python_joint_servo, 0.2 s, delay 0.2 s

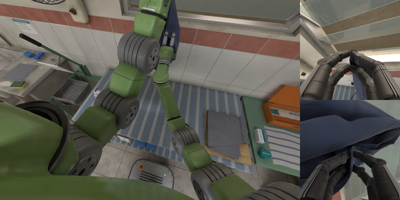R joints -33 19 33 59 -95 -33 102, 739 88 1318, 92 4 40, -39 -6 92, 0, tips 18 -4 148, 18 12 147, -18 7 148, -18 -8 148. L joints -13 73 41 38 3 -105 116, 767 168 1600, 88 31 -36, 18 -92 -35, 0, tips 18 7 147, 18 -8 148, -18 -4 147, -18 5 147. Torso joints 801. Base. Camera 104 20 1635, 53 15 -83, 27 -96 0
right.servo_j([-0.576, 0.323, 0.573, 1.023, -1.650, -0.577, 1.788])
right.gripper.move(0.000)
right.move_thumb(0.018, -0.004, 0.148)
right.move_index(0.018, 0.012, 0.147)
right.move_middle(-0.018, 0.007, 0.148)
right.move_ring(-0.018, -0.008, 0.148)
left.servo_j([-0.232, 1.274, 0.719, 0.666, 0.051, -1.840, 2.017])
left.gripper.move(0.000)
left.move_thumb(0.018, 0.007, 0.147)
left.move_index(0.018, -0.008, 0.148)
left.move_middle(-0.018, -0.004, 0.147)
left.move_ring(-0.018, 0.005, 0.147)
torso.move(0.801)
base.move(0.000, 0.000, 0.000)

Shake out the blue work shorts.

right.servo_j([-0.510, 0.002, 1.181, 0.867, -0.820, -0.581, 1.087])
right.move_thumb(0.018, 0.029, 0.125)
right.move_index(0.018, -0.033, 0.116)
right.move_middle(-0.018, -0.038, 0.113)
right.move_ring(-0.018, 0.036, 0.114)
left.servo_j([-0.170, 1.134, 0.828, 0.752, 0.218, -1.892, 1.814])
left.move_thumb(0.018, -0.027, 0.125)
left.move_index(0.018, 0.039, 0.112)
left.move_middle(-0.018, 0.039, 0.113)
left.move_ring(-0.018, -0.038, 0.113)
